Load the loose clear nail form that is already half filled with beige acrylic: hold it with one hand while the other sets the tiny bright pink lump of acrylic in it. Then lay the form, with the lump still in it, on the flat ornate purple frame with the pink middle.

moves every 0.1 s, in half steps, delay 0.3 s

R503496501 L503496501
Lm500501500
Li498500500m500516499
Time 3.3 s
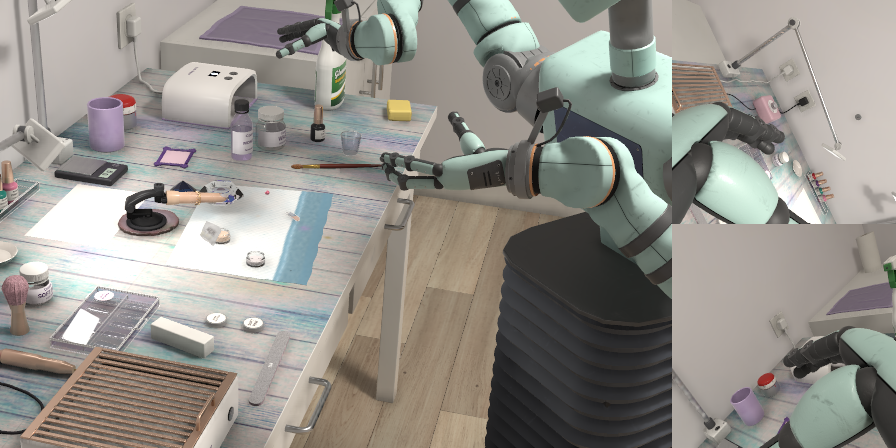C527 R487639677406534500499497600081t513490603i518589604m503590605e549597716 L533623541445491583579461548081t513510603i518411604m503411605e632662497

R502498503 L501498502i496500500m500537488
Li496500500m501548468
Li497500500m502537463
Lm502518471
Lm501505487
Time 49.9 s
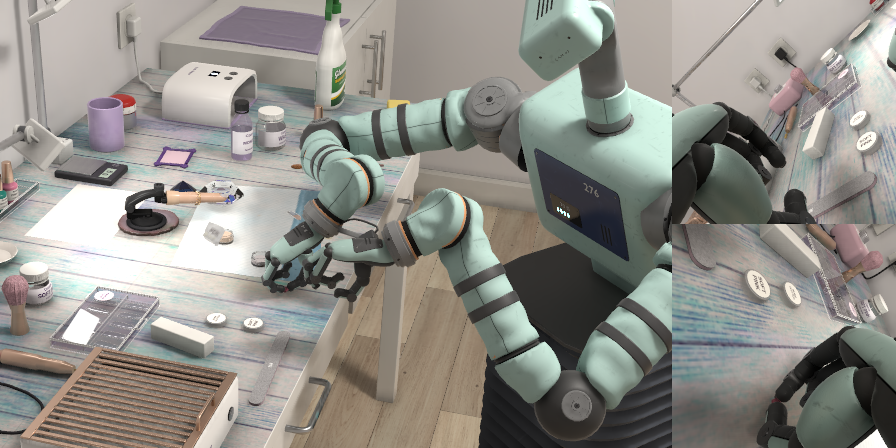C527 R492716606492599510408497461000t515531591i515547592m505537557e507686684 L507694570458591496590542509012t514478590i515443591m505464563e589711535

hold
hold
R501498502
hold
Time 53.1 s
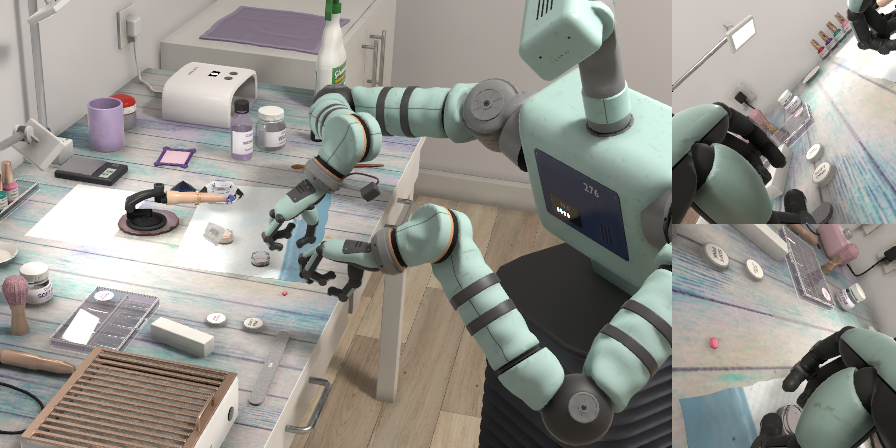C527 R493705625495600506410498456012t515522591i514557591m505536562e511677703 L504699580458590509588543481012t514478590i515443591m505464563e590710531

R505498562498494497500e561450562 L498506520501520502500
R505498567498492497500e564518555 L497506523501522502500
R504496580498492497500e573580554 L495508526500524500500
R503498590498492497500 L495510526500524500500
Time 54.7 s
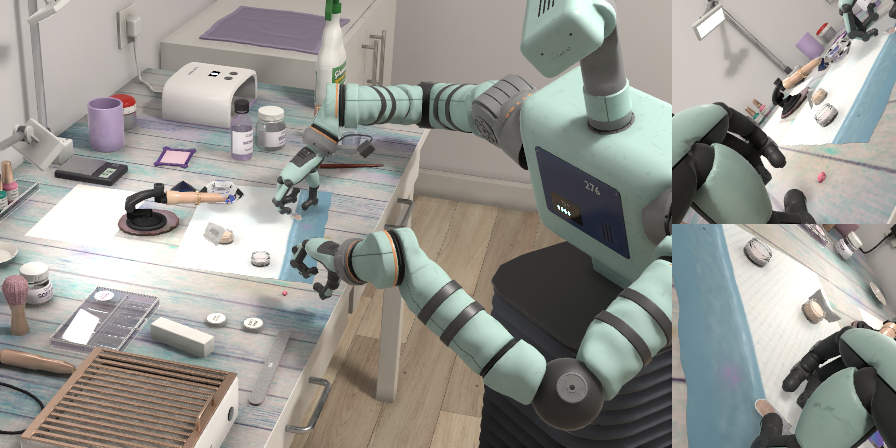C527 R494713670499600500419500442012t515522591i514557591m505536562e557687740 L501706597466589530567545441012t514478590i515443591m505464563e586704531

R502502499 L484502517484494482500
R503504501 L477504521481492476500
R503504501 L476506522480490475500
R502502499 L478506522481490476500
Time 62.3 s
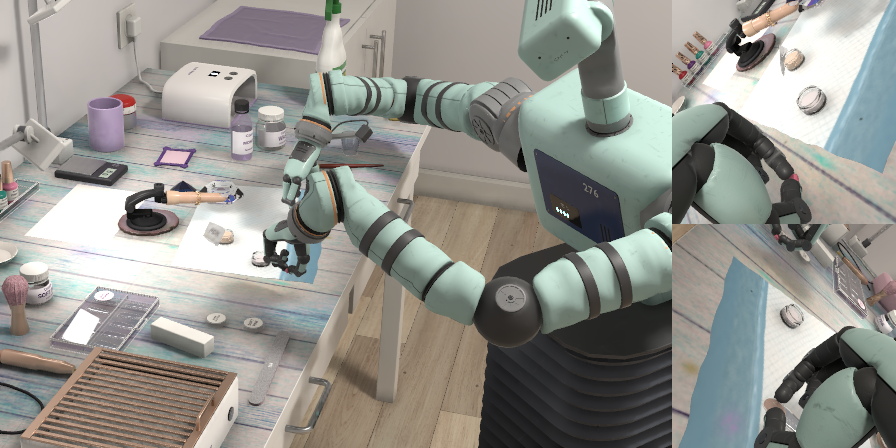C527 R496707659500600501453500412002t514526591i515546592m505537558e547683737 L493706606504599511582503443000t515470590i516455592m505464558e567684547

R508494472498464501500 L508490505513502490500
R508496472500464500500 L507488503513502490500
R508496472500464500500 L507488503513502490500
R510494470500464500500e465500472 L507490503513500490500
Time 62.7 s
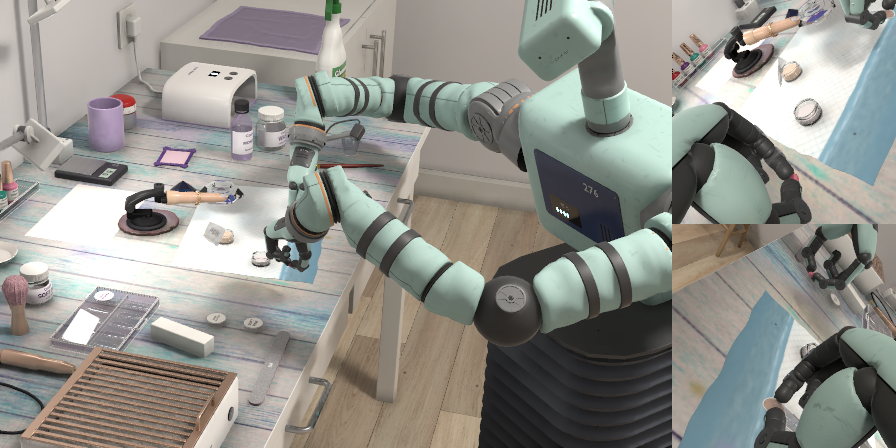C527 R497706653499600500478500402002t514526591i515546592m505537558e541682734 L494705607512597520581502442000t515470590i516455592m505464558e567683547

R510494470500464500500 L508490505511500491500
R508496472500464500500 L509488504511502491500
R508496472500464500500 L508488502513502490500i501504498m500500499
R508494472500466500500 L507490503513502490500
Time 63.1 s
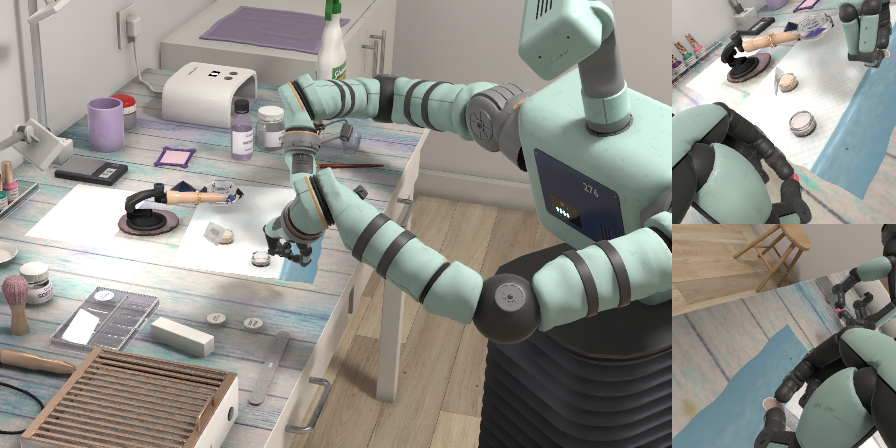C527 R499706647499600500503500400002t514526591i515546592m505537558e535680730 L495703608518594528581501441000t515470590i516455592m505464558e567683548

R508496472500466500500 L507490503512502493500
R510496470500464500500t501503499i500498499m500500499 L507490503512500493500
R510494470500464500500 L508490505511500491500
R508494472500466500500 L509490504509502492500
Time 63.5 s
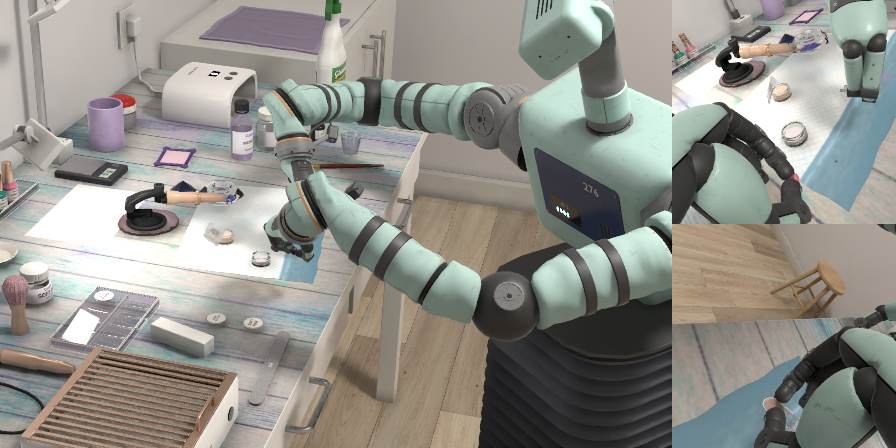C527 R500706640500600500534501406002t514527591i515546592m505537558e525680721 L496701610526589537580501440000t515470591i516455592m506464557e567683549

R508496472500466500500 L507492503508502493500
R510496470498464501500 L507492503508500493500
R508494472498466501500 L507492503509500495500
R510494473500468500500 L506494506509500495500
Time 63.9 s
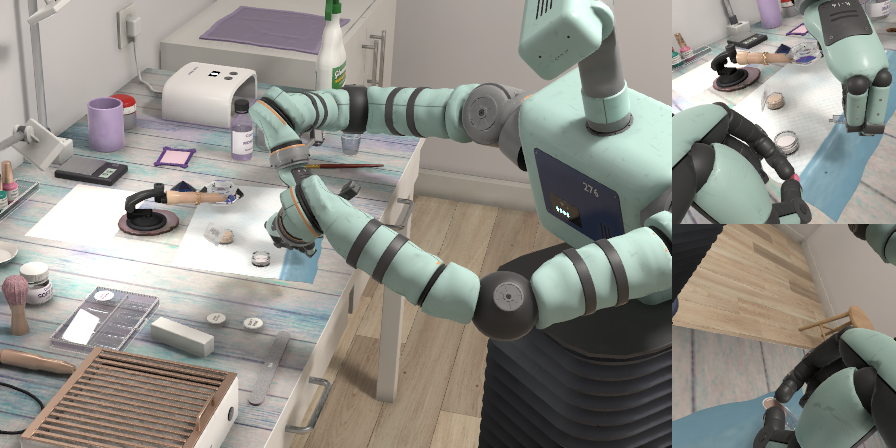C527 R502706633500600501558501419002t515527591i515546592m505537557e518681712 L497700611532584543580500439000t515470591i516455592m506464557e566683550

R509496476500470500500 L507498508509502495500
R506496480500474500500 L507500512507502496500
R506496482500478500500 L507502515
R505496485500482500500 L507504515
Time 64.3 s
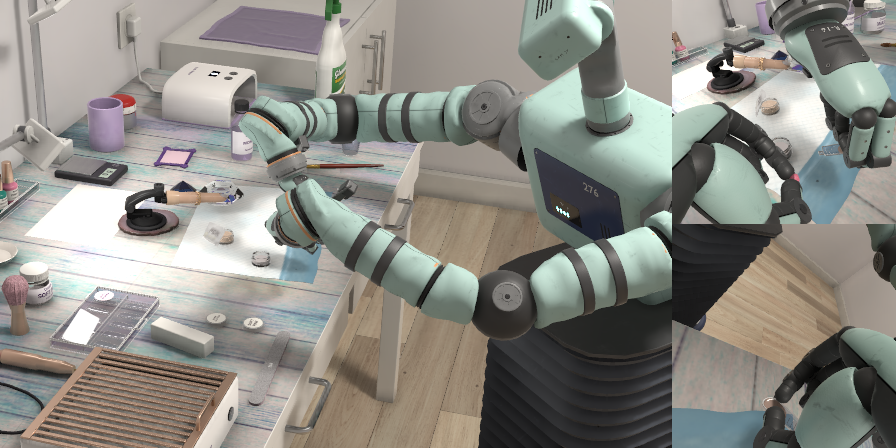C527 R503705627500600500577500436002t515527591i515546592m505537557e513681703 L498699612536580548579500439000t515470591i516455592m506464557e566683551

R506496487500486500500 L506504513
R505496492501490502500 L503504510
R504496495 L504504507
R503496498500498500500 L504502507
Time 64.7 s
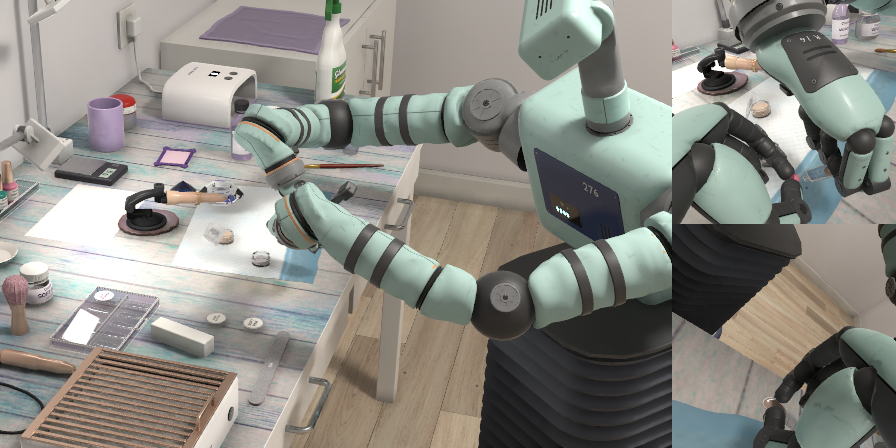C527 R504705624500600500586500448002t515527591i515546592m505537557e510681697 L499700616537579549579500439000t515470591i516455592m506464557e566685553

L503498505
L504496502
hold
hold
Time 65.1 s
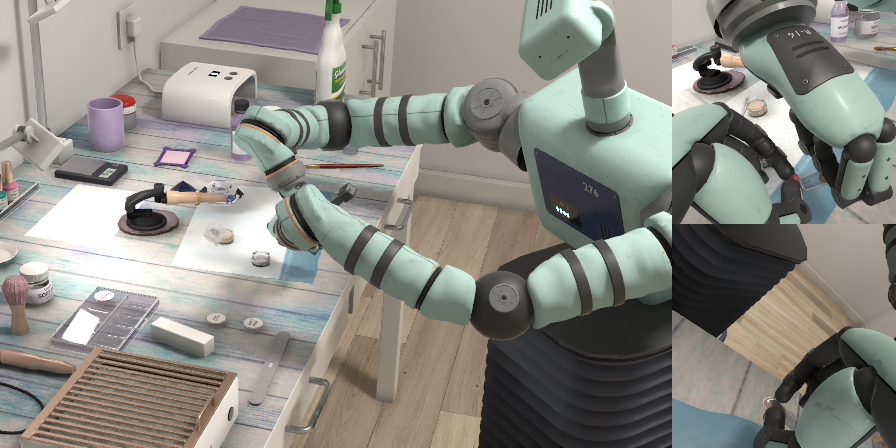C527 R504705623500600500587500451002t515527591i515546592m505537557e510681696 L499702617537579549579500439000t515470591i516455592m506464557e566685554

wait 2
L508500505
L511502510
L511502510
L508502509
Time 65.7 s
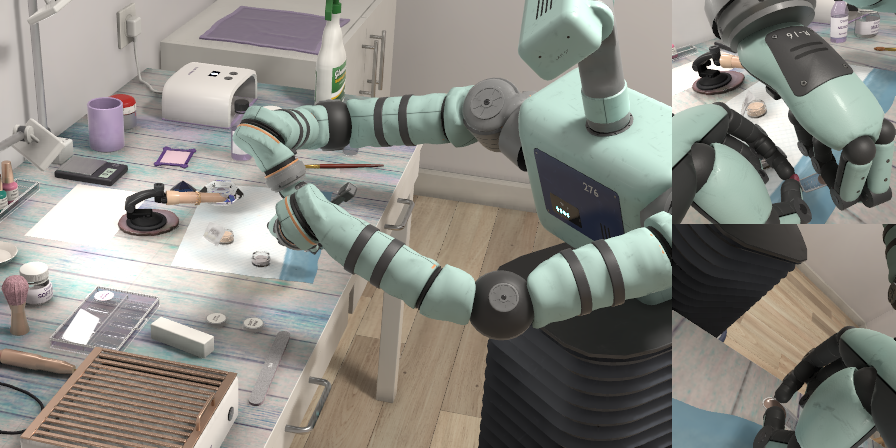C527 R504705623500600500587500451002t515527591i515546592m505537557e510681696 L499702617537579549579500439000t515470591i516455592m506464557e566685554

L508500509
L509500506
hold
hold
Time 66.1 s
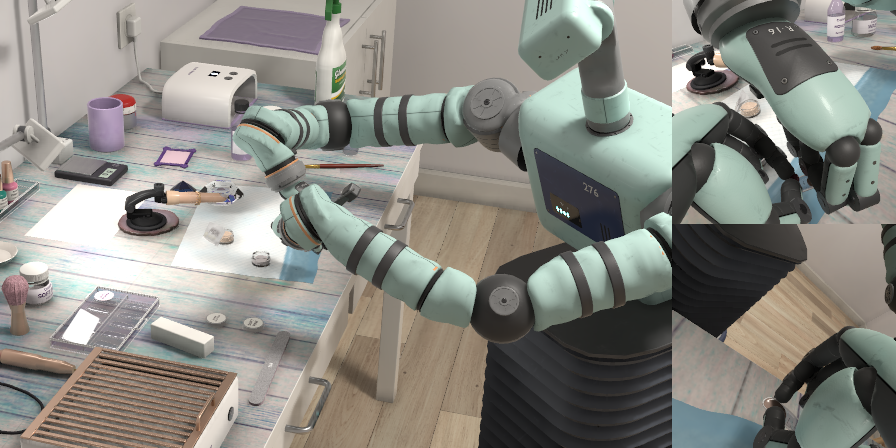C527 R504705623500600500587500451002t515527591i515546592m505537557e510681696 L500703620537579549579500439000t515470591i516455592m506464557e567687554

hold
L504498502
L504500502
hold
L504498500
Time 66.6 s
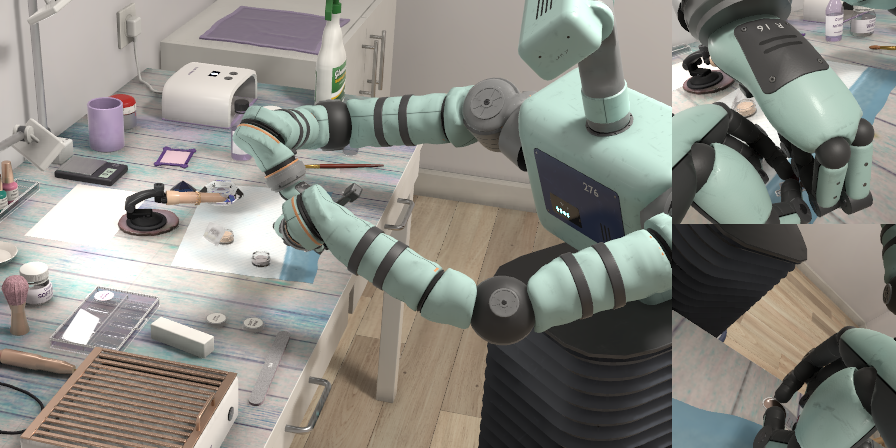C527 R504705623500600500587500451002t515527591i515546592m505537557e510681696 L501703621537579549579500439000t515470591i516455592m506464557e567687554

hold
hold
Lt500498499i500503498
Lt500499500i500501500
Lt500501500i500499500
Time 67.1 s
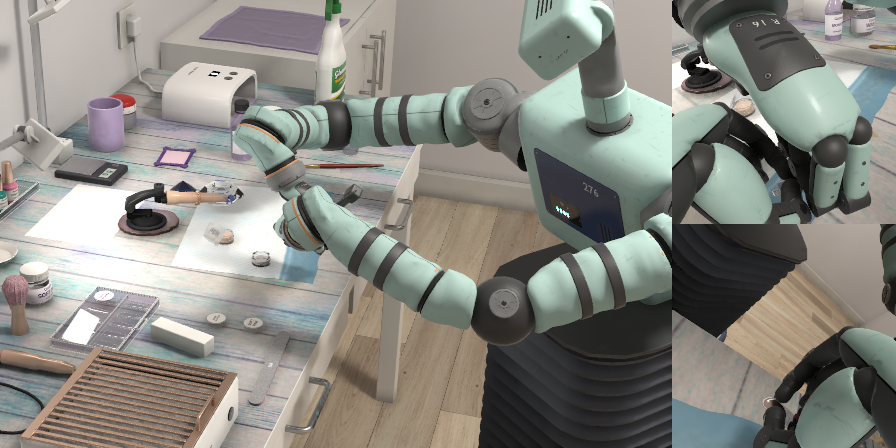C527 R504705623500600500587500451002t515527591i515546592m505537557e510681696 L501704621537579549579500439000t515470591i516455592m506464557e567688554

Li500498500
Lt500503500i500497500
Lt500503500i500497500
Lt500506500i500493500m500500501
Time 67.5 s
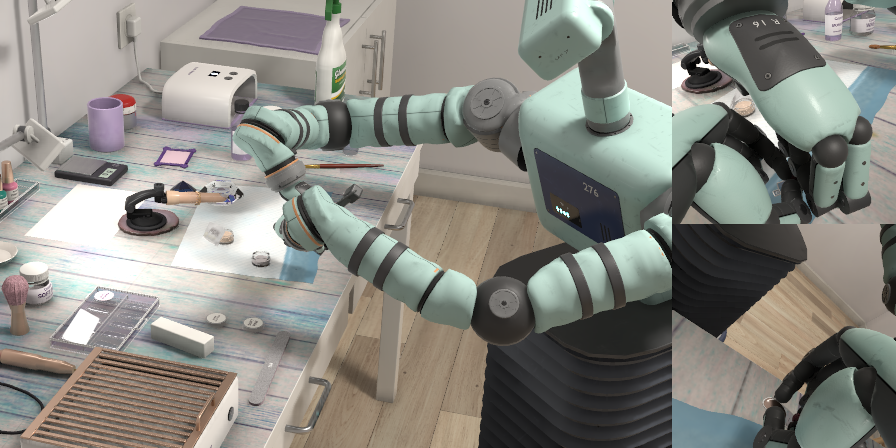C527 R504705623500600500587500451002t515527591i515546592m505537557e510681696 L501704621537579549579500439000t515470591i516455592m506464557e567688554

Lt500504500i499494500m500500503
Lt500501500m500500504
Lm500500504
hold
